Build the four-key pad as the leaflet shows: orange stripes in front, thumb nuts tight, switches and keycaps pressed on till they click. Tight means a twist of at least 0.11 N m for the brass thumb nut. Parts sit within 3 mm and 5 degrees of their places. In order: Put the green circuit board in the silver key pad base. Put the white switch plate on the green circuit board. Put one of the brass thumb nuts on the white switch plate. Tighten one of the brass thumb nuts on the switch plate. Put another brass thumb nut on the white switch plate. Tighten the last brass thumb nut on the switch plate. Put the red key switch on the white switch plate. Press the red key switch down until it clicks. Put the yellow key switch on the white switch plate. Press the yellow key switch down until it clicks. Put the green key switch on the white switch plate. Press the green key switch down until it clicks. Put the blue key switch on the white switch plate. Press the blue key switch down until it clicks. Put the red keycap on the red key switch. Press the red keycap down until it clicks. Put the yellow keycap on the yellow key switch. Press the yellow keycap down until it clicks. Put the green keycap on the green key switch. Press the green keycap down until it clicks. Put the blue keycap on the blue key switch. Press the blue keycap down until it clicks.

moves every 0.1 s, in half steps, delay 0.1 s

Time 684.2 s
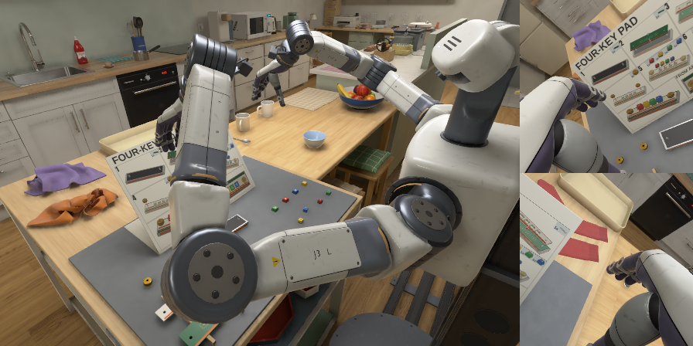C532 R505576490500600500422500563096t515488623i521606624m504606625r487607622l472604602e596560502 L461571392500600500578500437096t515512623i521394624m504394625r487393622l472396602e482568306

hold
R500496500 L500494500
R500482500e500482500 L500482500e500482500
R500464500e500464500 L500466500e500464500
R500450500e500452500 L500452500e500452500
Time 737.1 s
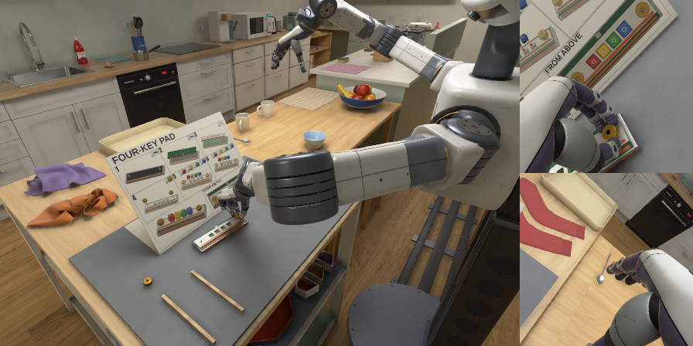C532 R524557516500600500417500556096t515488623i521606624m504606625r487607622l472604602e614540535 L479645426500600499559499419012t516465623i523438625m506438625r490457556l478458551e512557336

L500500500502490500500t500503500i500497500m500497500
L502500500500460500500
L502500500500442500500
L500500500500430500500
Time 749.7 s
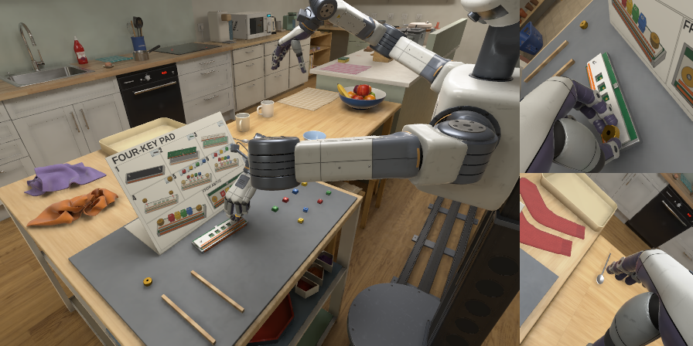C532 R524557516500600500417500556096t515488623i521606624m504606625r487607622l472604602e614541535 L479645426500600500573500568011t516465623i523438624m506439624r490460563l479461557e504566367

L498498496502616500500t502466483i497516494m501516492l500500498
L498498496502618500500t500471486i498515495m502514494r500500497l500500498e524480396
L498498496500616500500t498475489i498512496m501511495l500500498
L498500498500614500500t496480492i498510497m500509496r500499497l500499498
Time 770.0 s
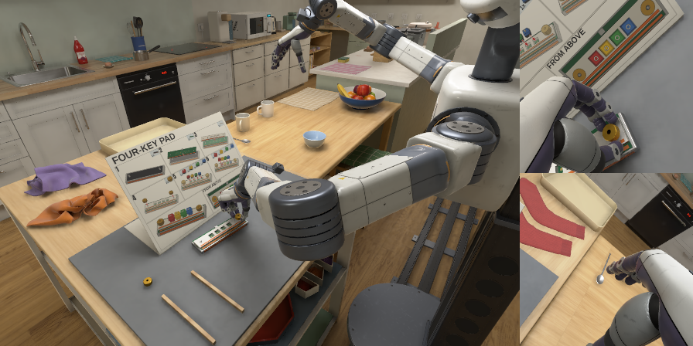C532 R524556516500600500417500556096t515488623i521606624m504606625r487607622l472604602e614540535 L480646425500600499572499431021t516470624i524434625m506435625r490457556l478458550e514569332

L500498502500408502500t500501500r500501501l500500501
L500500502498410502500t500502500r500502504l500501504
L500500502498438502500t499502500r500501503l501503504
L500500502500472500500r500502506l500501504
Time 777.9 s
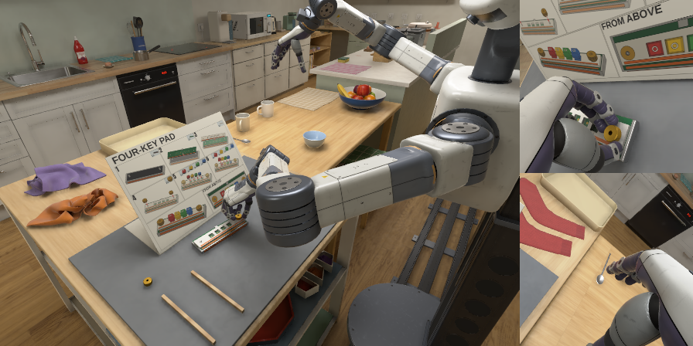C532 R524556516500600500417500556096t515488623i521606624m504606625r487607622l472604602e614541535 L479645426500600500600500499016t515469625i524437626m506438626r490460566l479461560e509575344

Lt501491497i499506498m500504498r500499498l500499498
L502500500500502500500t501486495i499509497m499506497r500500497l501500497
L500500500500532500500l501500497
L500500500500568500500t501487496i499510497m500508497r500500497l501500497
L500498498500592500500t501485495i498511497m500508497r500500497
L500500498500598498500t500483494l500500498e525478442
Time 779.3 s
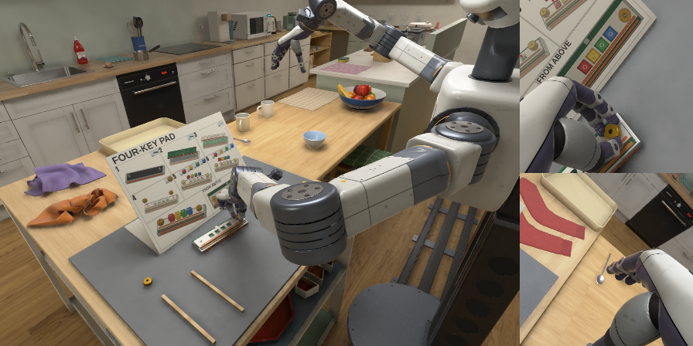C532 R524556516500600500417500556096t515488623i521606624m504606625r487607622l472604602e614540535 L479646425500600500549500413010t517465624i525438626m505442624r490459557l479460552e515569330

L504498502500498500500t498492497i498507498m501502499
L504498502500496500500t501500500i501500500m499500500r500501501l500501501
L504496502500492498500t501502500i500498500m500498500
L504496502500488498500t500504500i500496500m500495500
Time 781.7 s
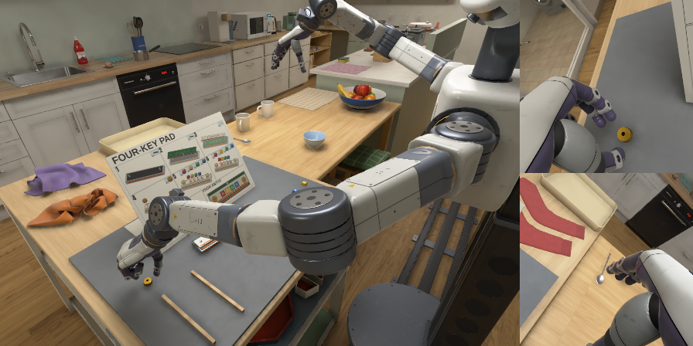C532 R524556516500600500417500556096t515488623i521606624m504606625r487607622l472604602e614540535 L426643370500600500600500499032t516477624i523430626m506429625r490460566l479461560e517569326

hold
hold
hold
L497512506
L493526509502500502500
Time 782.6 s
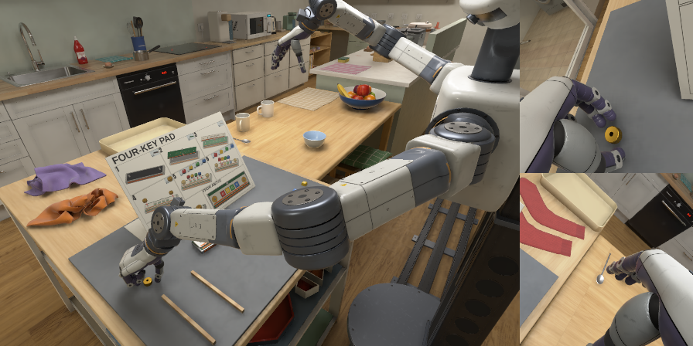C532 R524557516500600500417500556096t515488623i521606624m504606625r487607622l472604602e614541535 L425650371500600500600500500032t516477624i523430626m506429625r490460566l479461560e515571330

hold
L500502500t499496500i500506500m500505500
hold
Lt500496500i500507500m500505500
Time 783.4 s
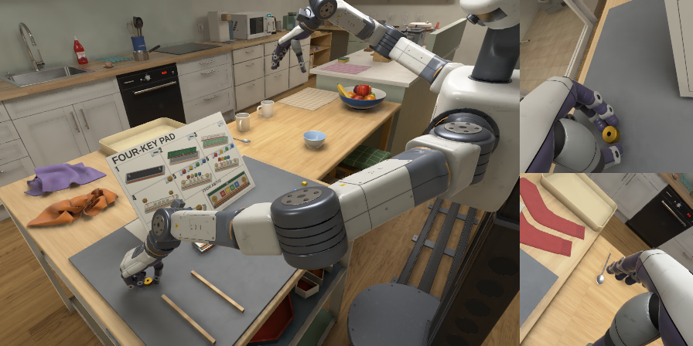C532 R524556516500600500417500556096t515488623i521606624m504606625r487607622l472604602e614541535 L425651371500600500600500500018t515471624i524438626m506437625r490460566l479461560e515571330

Lt501489497i499508498m500506498r500500498l500500498
Lt502481493i498512496m499510496r500500497l501500497
Li498510497m499508497
Lt501485495i499509497r500500497l501499497
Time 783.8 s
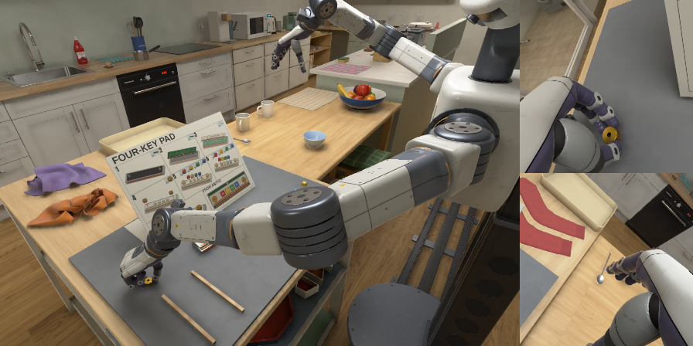C532 R524556516500600500417500556096t515488623i521606624m504606625r487607622l472604602e614541535 L425651371500600500600500500013t515468624i523441625m506440625r490460565l479461558e515571330

Lt501488497m500506498r500500497
Lt500490497i499508497l500500498
Lt500491498i499506498m500504499r500500497l500500498
L500488500t500495499i499504499m500502499l500500498
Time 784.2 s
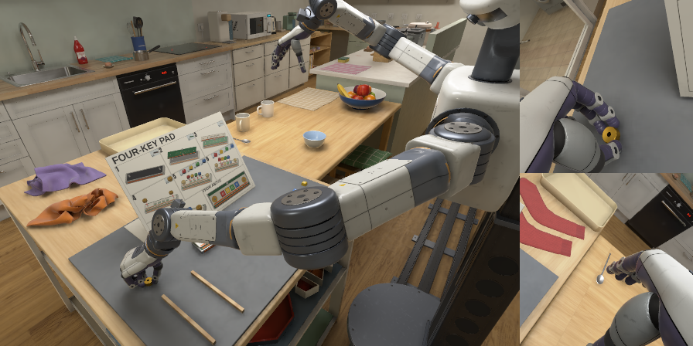C532 R524556516500600500417500556096t515488623i521606624m504606625r487607622l472604602e614541535 L425651371500600500600500500012t515468624i524441625m506440625r490460561l479460555e515571330

L500468500t500496499i499503499m500501499r500499498l500499498
L511450511t500497499i499502499
L529442532t500498500i500502500m500501500r500498500l500500501
L548452554i500501500r500499502
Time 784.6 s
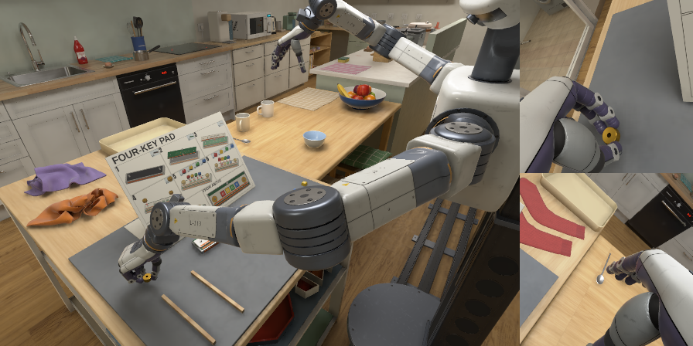C532 R524556516500600500417500556096t515488623i521606624m504606625r487607622l472604602e614541535 L426645372500600500600500500014t515469624i524441625m506439625r490459559l478460553e516569328

L562472570t501494499i500503500
L573490579t501496498i499502499e500488498
L575498581t501496499i499503499m500502499
L571502579l501500501
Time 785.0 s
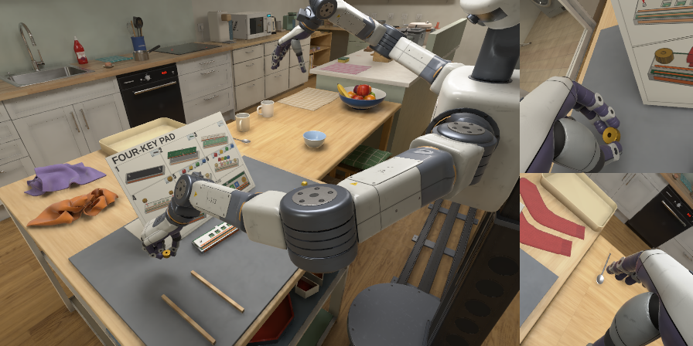C532 R524556516500600500417500556096t515488623i521606624m504606625r487607622l472604602e614541535 L438638385500600500600500500014t515469624i524441626m506439625r490459561l478460554e517567326

L566506572t500497500r500501501l501500502
L554510559
L536518538
L518516520m500501500r500500501
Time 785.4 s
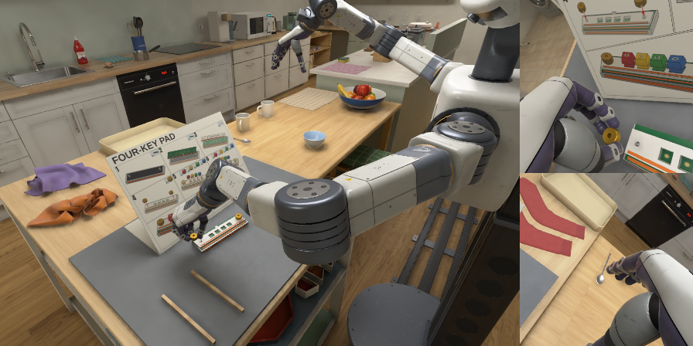C532 R524556516500600500417500556096t515488623i521606624m504606625r487607622l472604602e614541535 L451639399500600500600500500014t515470625i524441626m506440625r490459561l479460556e515567329

L507510509t500497499
Lr500500502l500501501
Li500502500
hold
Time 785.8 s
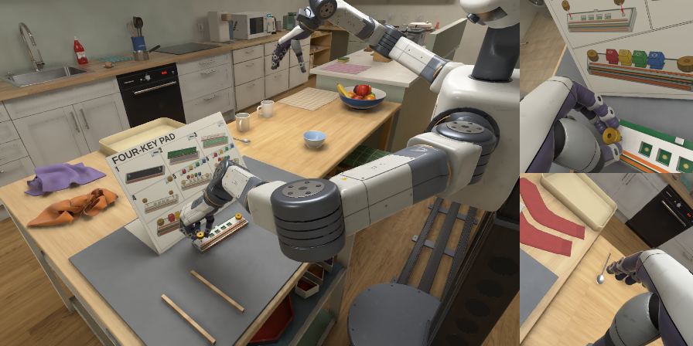C532 R524556516500600500417500556096t515488623i521606624m504606625r487607622l472604602e614540535 L454642402500600500600500500015t515470625i524441626m506439625r490459563l479460557e514568330

Lt500498500l500500501
L498506500r500500501
L496512500
L498512500t501497499
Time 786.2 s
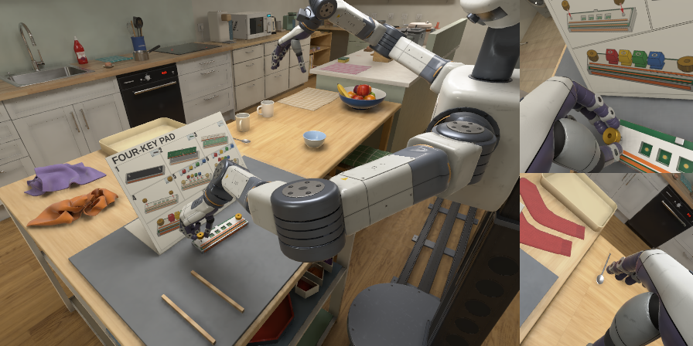C532 R524556516500600500417500556096t515488623i521606624m504606625r487607622l472604602e614540535 L453642402500600500600500500015t514470625i524441626m506440625r490459564l479461558e514568331

L498510500
L500508500
L500508500
hold
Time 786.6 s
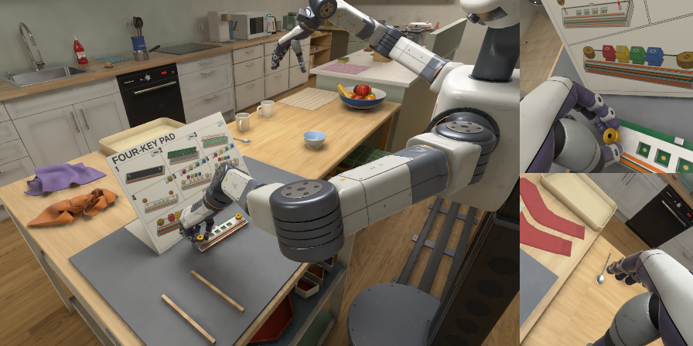C532 R524556516500600500417500556096t515488623i521606624m504606625r487607622l472604602e614540535 L453644402500600500600500500015t515470624i524441626m506440625r490459564l479461558e514569331

hold
hold
hold
L500502500500508500500
L500502500500542500500e513490475
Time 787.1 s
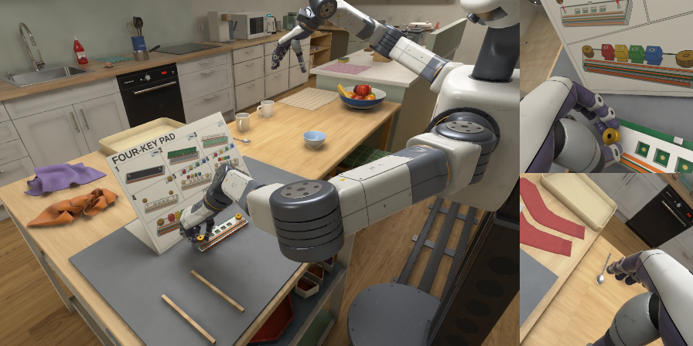C532 R524556516500600500417500556096t515488623i521606624m504606625r487607622l472604602e614540535 L453645402500600500600500500015t515471624i524442626m506440625r490459564l479461558e514569331

L502502500500578500500
L500500498500586500500e518482466
L500500498500574500500
L500500500502564500500
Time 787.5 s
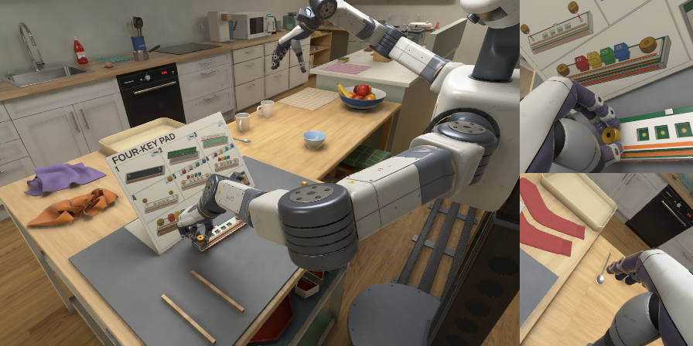C532 R524556516500600500417500556096t515488623i521606624m504606625r487607622l472604602e614541535 L453645402500600499588499453014t516470624i524441626m506440625r490459564l479461558e517567326

L500500500502558500500
L500494500502538500500
L498492500
L500492500
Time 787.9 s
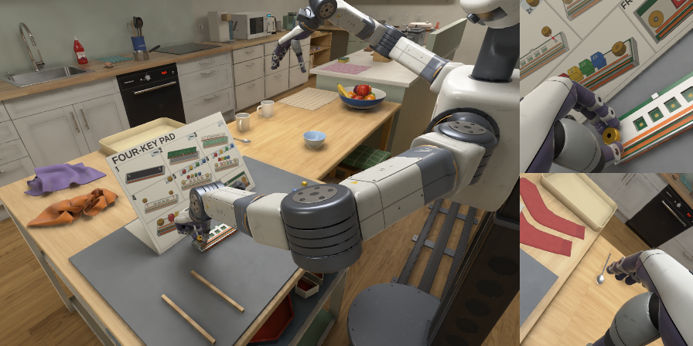C532 R524556516500600500417500556096t515488623i521606624m504606625r487607622l472604602e614541535 L453644402500600500568500427015t516470624i524441626m506440625r490459564l479461558e518566325

hold
hold
hold
L500502498500496500500t499498500
L502506496500490500500t500499500i500501500m500501500
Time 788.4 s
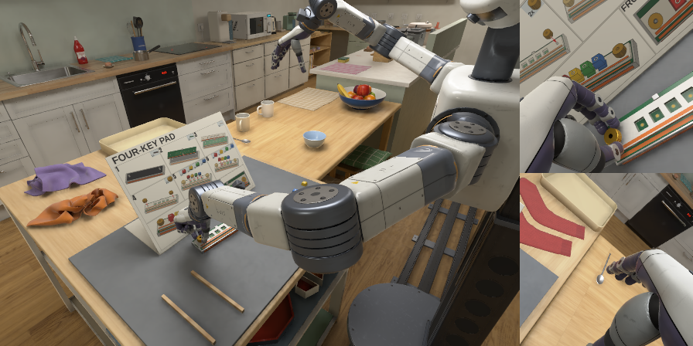C532 R524556516500600500417500556096t515488623i521606624m504606625r487607622l472604602e614541535 L453644402500600500568500427015t516470624i524441626m506440625r490459564l479461558e518566324

L505506495500470500500t500501500i500499500m500499500
L502506496498450500500t500504500i500497500m500496500
L502504498498440500500i500496500m500496500
L500502500500428500500t500502500
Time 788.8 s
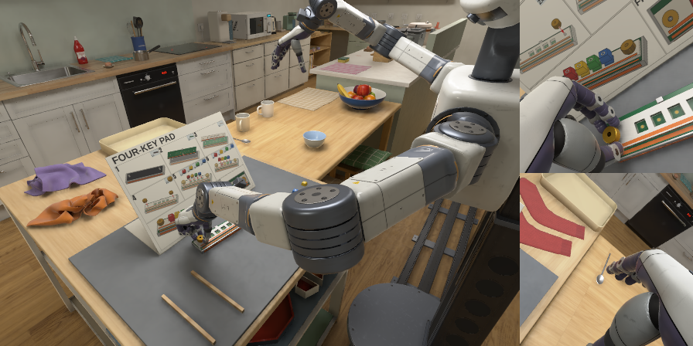C532 R524556516500600500417500556096t515488623i521606624m504606625r487607622l472604602e614540535 L454644402500600500581500441018t516471624i525439627m506437626r490459564l479461558e518566324

L500500502500414500500
L500498504500402500500
L500500504500394500500e461506574
L500500504500388500500t500499500i499496499m500499500
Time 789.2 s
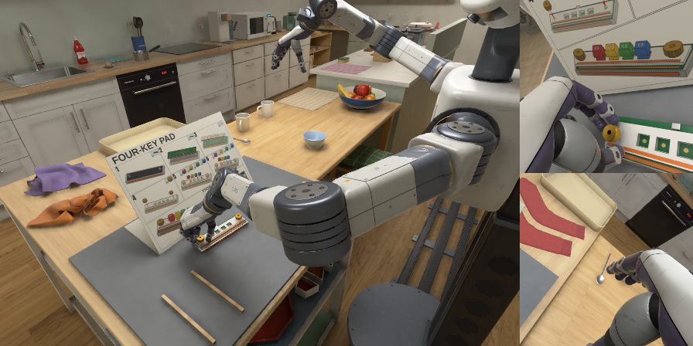C532 R524556516500600500417500556096t515488623i521606624m504606625r487607622l472604602e614541535 L454645402500600500600500495023t516473624i525436627m506435626r490459564l479461558e515568330

L498500504498386500500i499497499r500500501l500500501
L500500504498386500500i499498499e466514603
L500500504498386500500r500500501l500500501
L502500502498408498500t500496499i500502499m500503499
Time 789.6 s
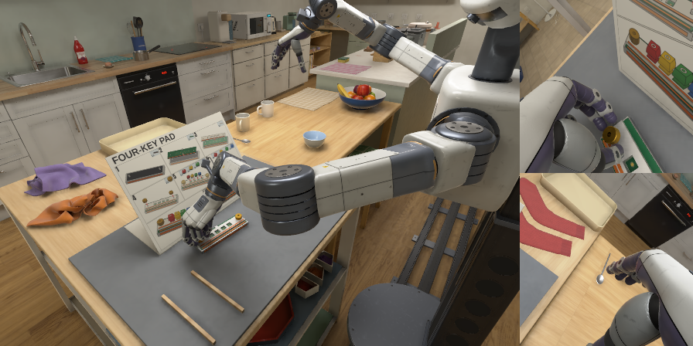C532 R524556516500600500417500556096t515488623i521606624m504606625r487607622l472604602e614541535 L454645402499600501574500567024t516472624i524433625m506434626r490460565l479461559e507570348

Lt501483495i499508498m500509496r500500499l500500499
L502500500500508498500t499496500i500504500m500504499r500500501l500500501
L500500498500558500500t499503501m500499501
L500500498500592500500t500491497i500503499m500505498r499500500l501500500e517476423
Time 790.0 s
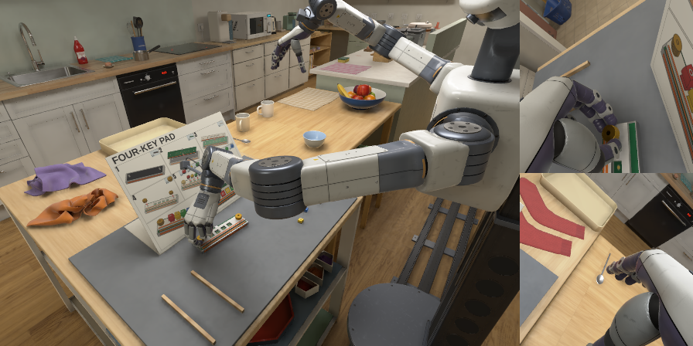C532 R524556516500600500417500556096t515488623i521606624m504606625r487607622l472604602e614541535 L454645402500600500545500589014t516467623i523437625m506437624r490460565l478461559e506572357

L502500498500608500500t503473488i498511495m500513494r500500497l501500497
L502500498500612500500t505462481i498518493m499519491
L500498498500614500500t504465483r500500497
L500498496502614500500t503465483m499518492r500500497l501500498e540490414
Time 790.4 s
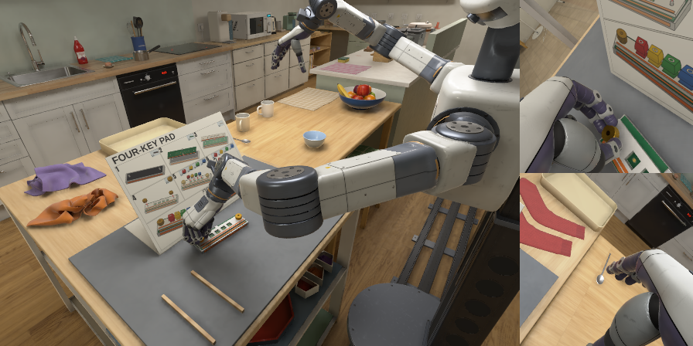C532 R524556516500600500417500556096t515488623i521606624m504606625r487607622l472604602e614541535 L454645402500600500592500540011t517465623i523439624m506439624r490460564l479461557e510569340

L498498496502610500500t501469485i496514495m501516493l501499498
L498498496502600500500t499475489i497510496m502512495r500500497l501499498e528484449
L498500498502584500500t497483493i497507497m502508496r500500497l500500498
L498500500502568500500t496491497i498504499m500505498l500500498
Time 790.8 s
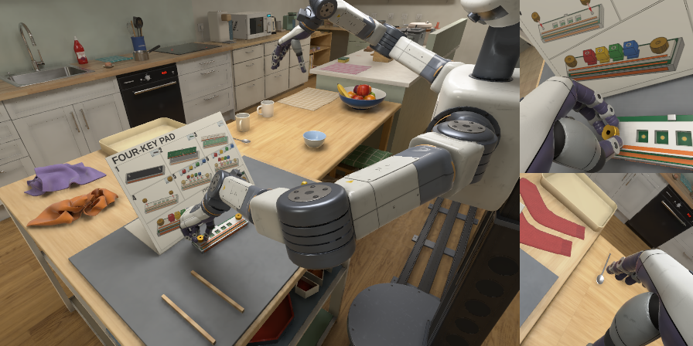C532 R524556516500600500417500556096t515488623i521606624m504606625r487607622l472604602e614540535 L454645402500600499593499464010t518464623i524439625m506440625r490460561l479460555e517567326

L498500500502560500500t496495498i499502499m500504498r500499497l500500498
L496498500502544500500t499497499i500501500m500502499r500500499l500500499
Lt502499500i501501500m501501500r500500501l500500501
L500500500500490500500t502500500i500498500m500498500
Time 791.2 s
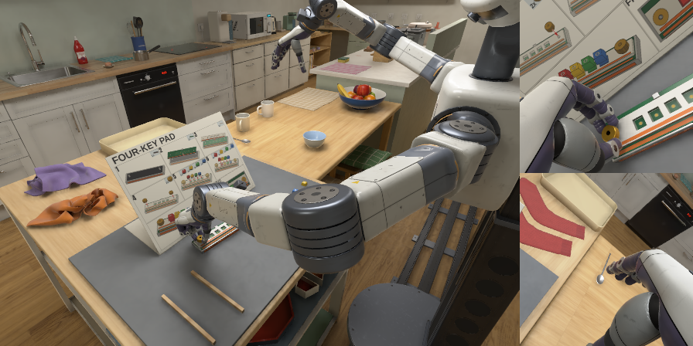C532 R524556516500600500417500556096t515488623i521606624m504606625r487607622l472604602e614540535 L454645402500600500571500429013t516466624i524439625m506438625r490459558l479460552e518566324

L500500500500460500500t501502500i500496500m500496501
L502500500500442500500m500496500
L500500502500434500500
L500500502500420500500t499503500i500501500m500499500r500500502l501500502
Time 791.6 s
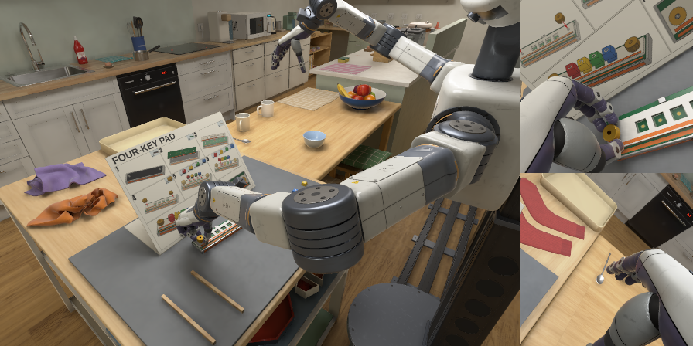C532 R524556516500600500417500556096t515488623i521606624m504606625r487607622l472604602e614540535 L454645401500600500584500446018t518468624i524435625m506435625r491460559l479460554e518566324

L500500504500408500500t498503500i500501500r500500503l500501504e473504545
L500500504498398500500i499500500r500500504
L498498504498392500500r499499503l500500503
L500500502498388500500r500500502l500500502e461506590
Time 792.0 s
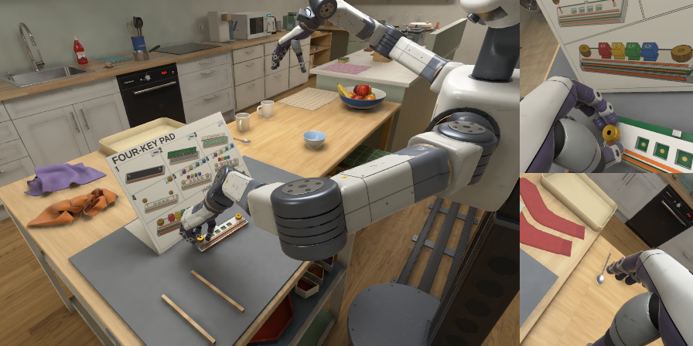C532 R524556516500600500417500556096t515488623i521606624m504606625r487607622l472604602e614541535 L454645402500600501600500505021t516471624i524436625m506434625r491460562l479461557e513567332

L500502502498386500500r500500502
L500500502498386500500m501500500
L502502502498390498500t499497501i500503501m501505500r500500502
L502502502498430498500e489512561
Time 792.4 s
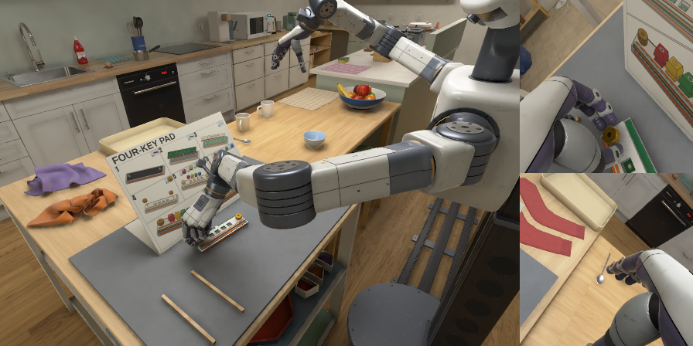C532 R524556516500600500417500556096t515488623i521606624m504606625r487607622l472604602e614541535 L453644402499600501567500575022t516472624i523435625m506434625r490460565l478461559e507570350

L502502502498480498500t499499500i500501500m500501500
L500500500500536500500t501491497i500504498m499504498r500500499
L502500498500578500500t500499500i500502500m500502500r499500500
L502498498500602500500m500503500e520478416
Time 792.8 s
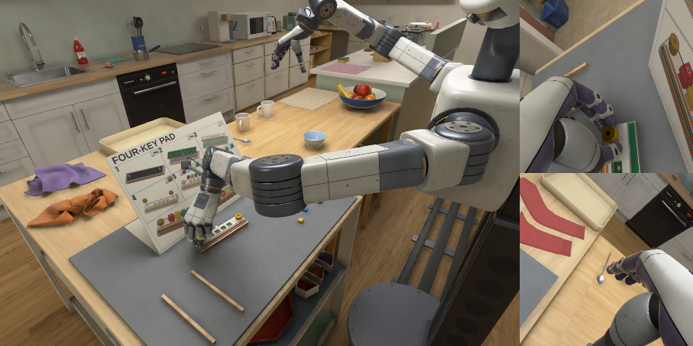C532 R524556516500600500417500556096t515488623i521606624m504606625r487607622l472604602e614541535 L454645402500600500550500587016t515468624i523437625m506437625r490460566l478461559e506571356

L502498498500610500500t500493498i499502499m500503498
L502500498500612498500t501480493i499508497m499508496r500500497l501499498
L502500498500612500500t501479492i499509496m499508496
L500500498502612500500t500483494i499508497m500508497l501499497e537488422
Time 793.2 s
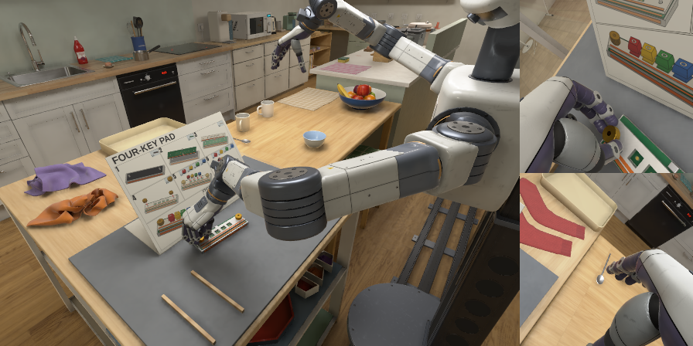C532 R524556516500600500417500556096t515488623i521606624m504606625r487607622l472604602e614541535 L454645402500600499595500530013t516467624i523438625m506438625r490460566l478461559e511568338

L500500496502608500500t500485495r500500497l501500498
L498498498502592500500l500500498e523486458
L498498498502574500500r500500497l500500498
L498498498502562498500
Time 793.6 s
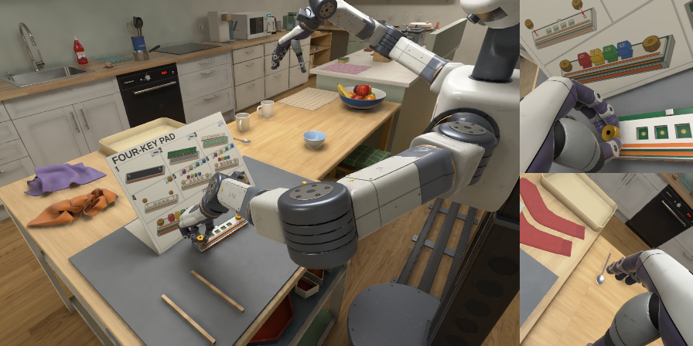C532 R524556516500600500417500556096t515488623i521606624m504606625r487607622l472604602e614540535 L454645402500600499590500457012t516465624i524439625m506438625r490460562l479460556e517566326

L498498498502554500500t500486495i498507498r500499497l500499498
L498498500502534500500t500487495m500507497l500499498
Lt500487496r500499497l500499498
L498498500500504500500t500488496i499507498l500499498
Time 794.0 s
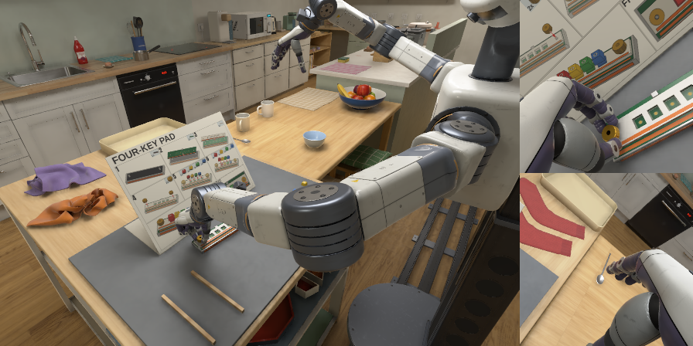C532 R524556516500600500417500556096t515488623i521606624m504606625r487607622l472604602e614540535 L454645401500600500569500428012t516466624i523438625m506438625r490459559l478459553e518565324

Lt500487496r500499498
hold
hold
L500498500500496500500t499493498i499503499m500503499
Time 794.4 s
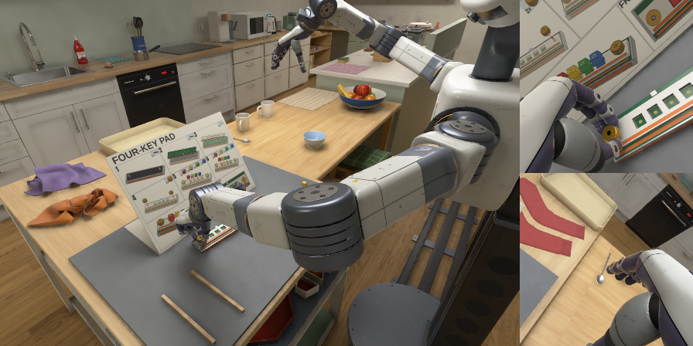C532 R524556516500600500417500556096t515488623i521606624m504606625r487607622l472604602e614540535 L454645401500600500568500426013t516466624i524439625m506439625r490458556l478458551e518566324

L500500500500490500500t500500499i499500500m500501500
L502500500500470500500t500502500i500498500m500498500
L502500500500452500500t500503500i500497500m500497500
L502500500500442500500
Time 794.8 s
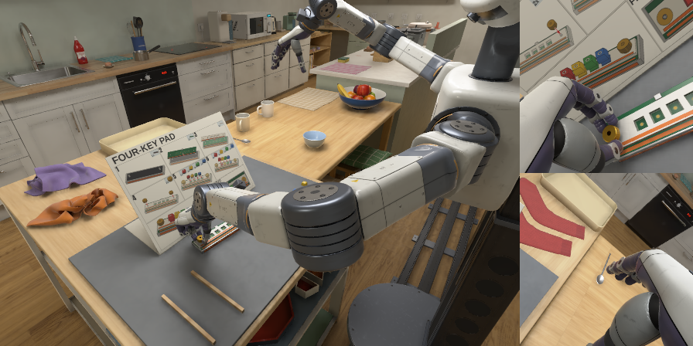C532 R524556516500600500417500556096t515488623i521606624m504606625r487607622l472604602e614540535 L454645402500600500578500437016t516468624i523437625m506437625r490458556l478458551e518565324

L500500502500430500500
L500500502500414500500
L500500502500402500500t500501500i500501500r500501501l500501501e470502551
L500500504498396500500i500500501m500499500r500501504l501502503
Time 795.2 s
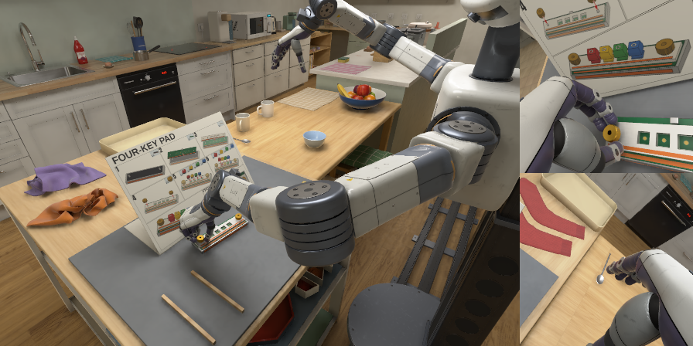C532 R524556516500600500417500556096t515488623i521606624m504606625r487607622l472604602e614540535 L454645402500600501599500485020t516470624i524435625m506435625r490458556l478458551e516567327

L500500504498390500500t499502500l501503504
L500502504498388500500i500499500r500501507l501501505e463508592
L500502502498386500500
L500500502498386498500r500500504l500500502
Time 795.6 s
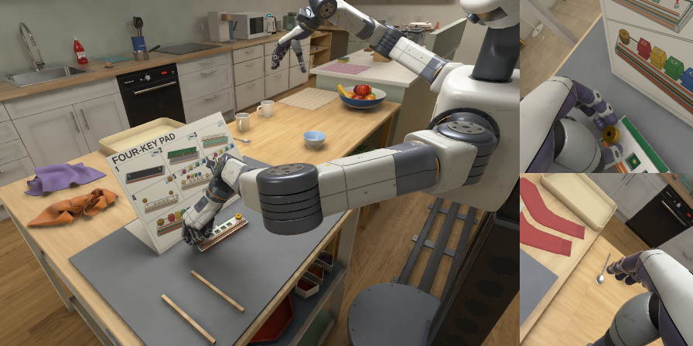C532 R524556516500600500417500556096t515488623i521606624m504606625r487607622l472604602e614541535 L454645402499600501581500558022t515472624i524435626m506435625r490460562l479461556e509568343

L502500502498404498500t500499500i500501500r500500503l500501503
L502502500498448498500t501486497i499507499m500506498r500499500l500500501
L502502500498502498500t500496500i500504500m500504500r500500501l500500502e500494504
L502500498500554498500t500493498i500504499m500504499e507482459
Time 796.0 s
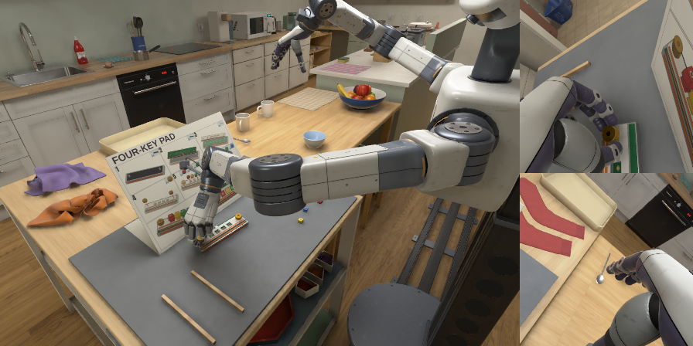C532 R524557516500600500417500556096t515488623i521606624m504606625r487607622l472604602e614541535 L453645402499600500542500591015t516467623i523438625m506437624r490460565l478461558e505571358

L502500498500590500500t502479492i499510496m499511496r500500498l501500499
L502502498500606500500t504468485i498516494m499515493r500500497l501500497
L500500498500610500500t503468485i497515494m499515493e531486405
L500500496500612500500t503469485i497515494m500514493r500500497l501500497
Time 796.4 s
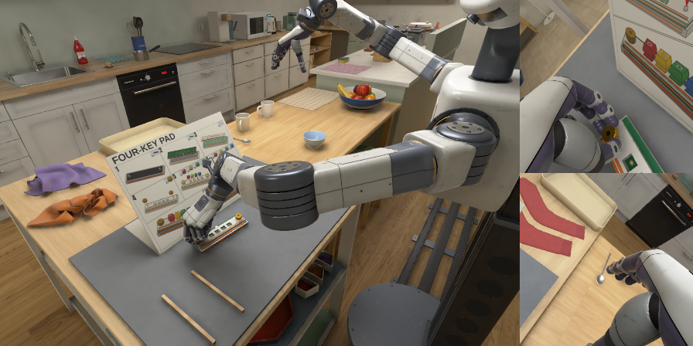C532 R524556516500600500417500556096t515488623i521606624m504606625r487607622l472604602e614541535 L454645402500600500587500550010t517465623i524440624m505439624r490460563l479461557e508568346

L500500496502614500500t501472487i497512495m500512494r500500497
L500500496502612498500t500476489i498511496m501510495l501499498e537492426
L498500496502604500500t498482492i499508497m500508496r500500497l500500498e528484447
L498500496502584500500t497486495i499507498m501506497l500500498
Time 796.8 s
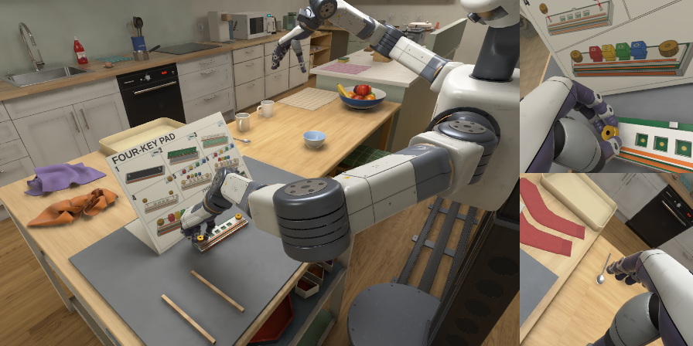C532 R524556516500600500417500556096t515488623i521606624m504606625r487607622l472604602e614540535 L454645402501600499597499474010t518464623i523439624m505439624r490460560l479460554e515567329

L498500498502568500500t497488496r500499497l500500498
L498500498500558500500i498507498l500499498
L496500498502548500500t499493498i499504499m500504499r500500499l500500499
L496500500502524500500t501498500i500501500m500501500r500501501l500500501
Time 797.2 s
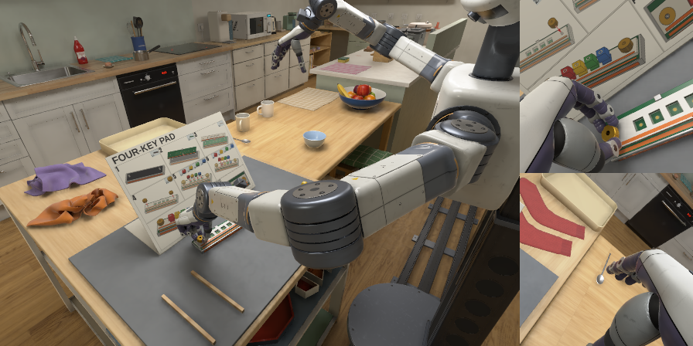C532 R524556516500600500417500556096t515488623i521606624m504606625r487607622l472604602e614540535 L454645402500600499574499433012t516465623i524439625m506438624r491459557l479460552e518565325

L498500500500496500500t501501500i500498500m499498500
L500500500500466500500t500501499i500497500m500497500e498504498
L500502500500448500500t500501499
L500500500500438500500m500499500
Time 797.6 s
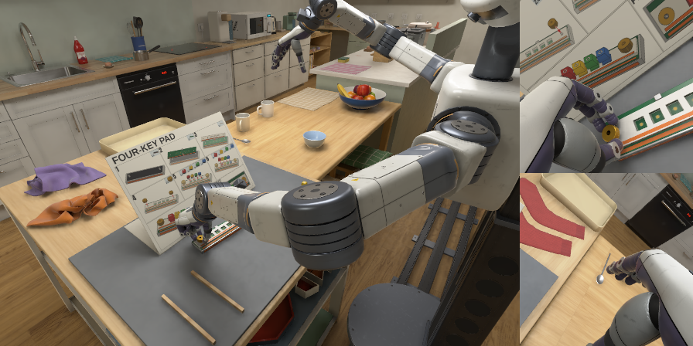C532 R524557516500600500417500557096t515488623i521606624m504606625r487607622l472604602e614540535 L454645401500600500579500439016t517467623i524436625m505436624r491460559l479460553e518565324

L500498502500426500500m500501500
L500500504500412500500
L500500504500398502500
L498500504500392500500
